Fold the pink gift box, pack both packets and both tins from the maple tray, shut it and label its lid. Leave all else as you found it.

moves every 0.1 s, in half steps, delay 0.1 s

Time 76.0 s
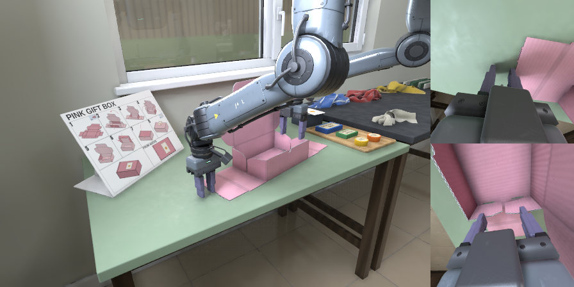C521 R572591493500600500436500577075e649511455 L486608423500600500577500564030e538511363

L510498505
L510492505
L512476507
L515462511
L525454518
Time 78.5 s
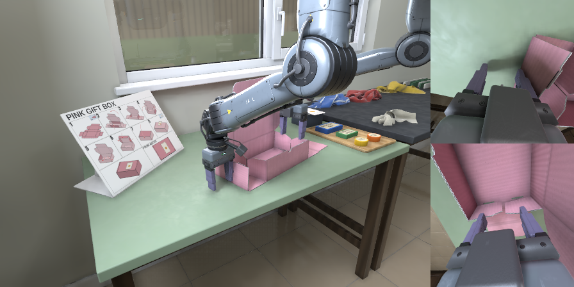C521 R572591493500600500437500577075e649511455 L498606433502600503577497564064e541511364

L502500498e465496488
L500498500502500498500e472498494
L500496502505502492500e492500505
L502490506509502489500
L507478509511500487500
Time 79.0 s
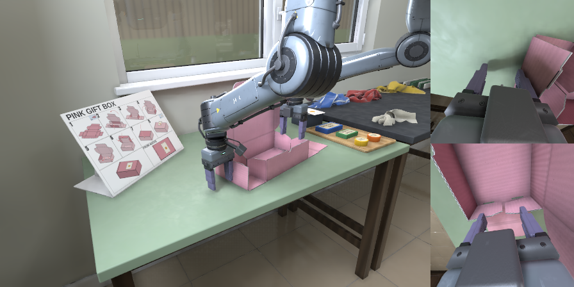C521 R572591493500600500437500577075e649511455 L497605433506600505577492563063e535510363

L513466513511500487500
L519462517513500487500
L525464520513500485500e528504526
L531468522511500487500
L536470528509500489500
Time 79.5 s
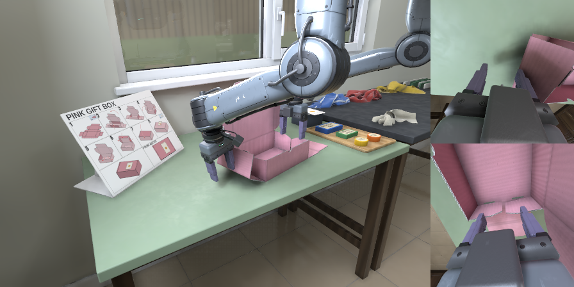C521 R572591493501600500437500577074e649511455 L501596437518597515576476561063e542511369

L544472533509500489500
L548476537509500491500
L551480540507500492500
L553486542
L549496539
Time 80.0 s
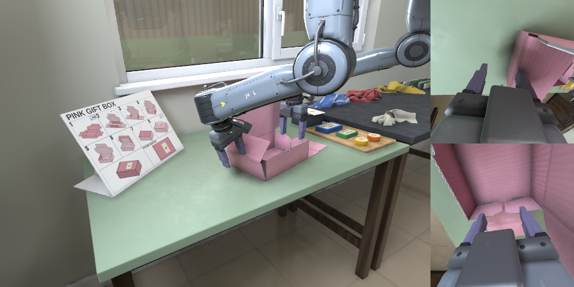C521 R572591493500600500437500577074e649511455 L513589446526594522573466559064e551511376

L546506533
L544510531
L542514531
L536514526
L527512518498498502497
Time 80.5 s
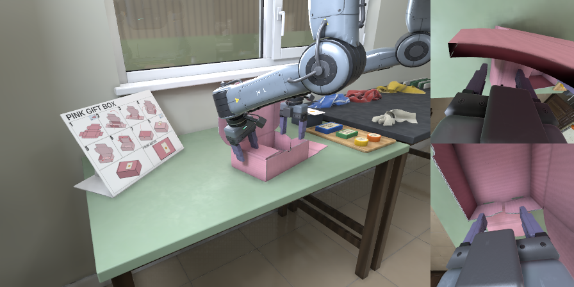C521 R572591493500600500437500577075e649511455 L525591456526594522573466559064e551511375

L515514509496498504500
L504522500493500508492
L498528498489500513500
R504520494 L496530496489500517479
R502516496 L496524498495500520500
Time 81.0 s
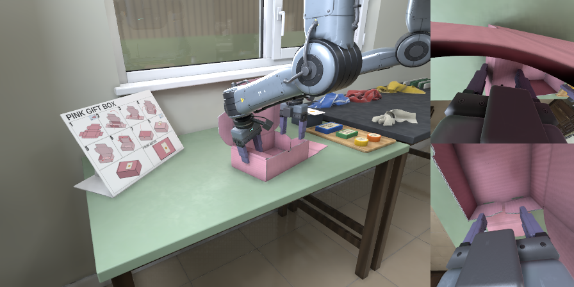C521 R572591493501600500437500577075e649511455 L526596457519597515575476562053e545511372

R498510498 L500522502501500518500
R496506502 L498520502501498518500
R494502502500502500500 L492518501501498518490
L484512499503498520490
L480508499507498520490
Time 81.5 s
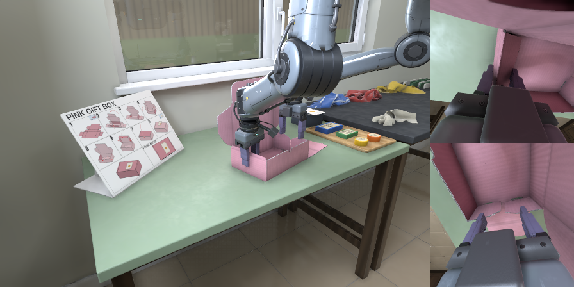C521 R571590493501600500437500578076e647511455 L524600457500599513578492562034e534511367

L476508494505498520490
L476510498509498521490
R502506498 L478514505518498523490
L484518505524500524490
L488518505523500520491
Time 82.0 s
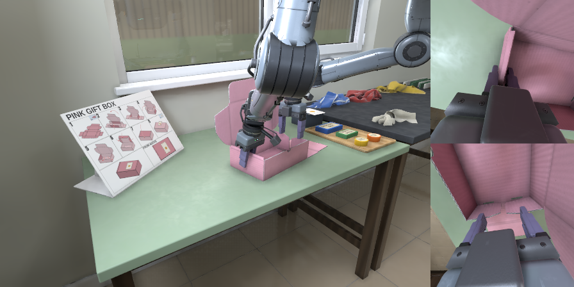C521 R571590493500600500437500578076e647511455 L520602457481595524578499563017e524509363

L492520505515500515500
L494520502
L498524498502500502494
R504506498500500500500 L500532494
L503538488
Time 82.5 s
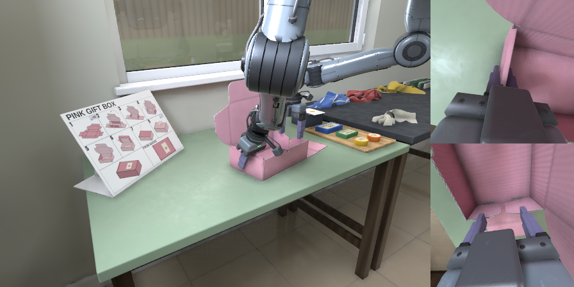C521 R571590493500600500437500578076e648511455 L519604458473590534578500563015e523508363

L503540484
L505542482
hold
hold
L503534486502500504500
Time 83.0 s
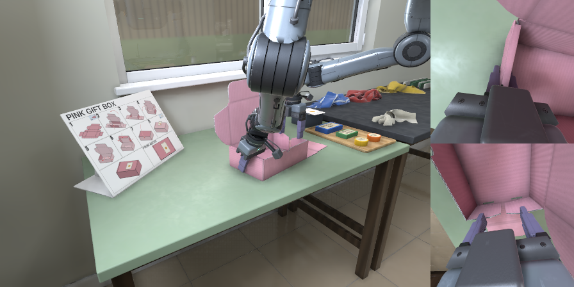C521 R571590494500600501437500578076e648511455 L519606458475591532578499563014e524509364

hold
hold
hold
hold
R504502496 L503532486
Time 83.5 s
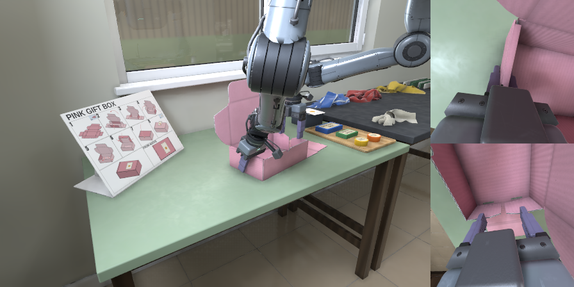C521 R571590494500600501437499578075e648511455 L519606458475591532578500563014e524509364

R508482501500504500500 L503530486
R512464505500510500460 L503528488
R521474511498520500460 L503526488
R529496518498530500460 L503524490
R535506520500536498460 L503522490
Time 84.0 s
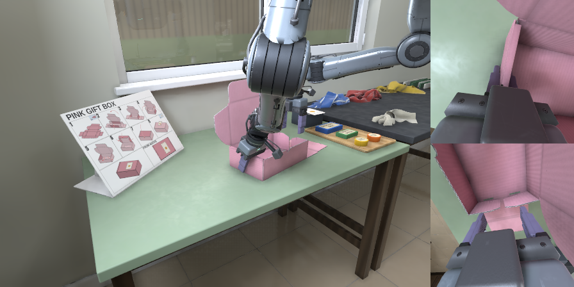C521 R574585496500600500447500585067e648511450 L519606458475591532578500563014e524509364

R533508522500538498471 L501522492
R532508524500536500500 L501520492
R533508522500536500500
R531508522500536500500
R529508522500536500500
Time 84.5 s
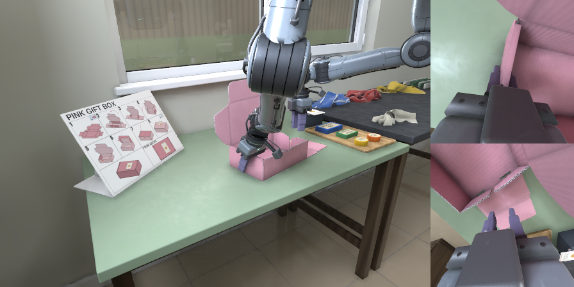C521 R582587503500600500479500598030e650511448 L519606458475591532578500563014e524509364

R533508522500536500500
R533508522500536500500
R533508522500536498500
R531508522500536498500
R531508522500536500500
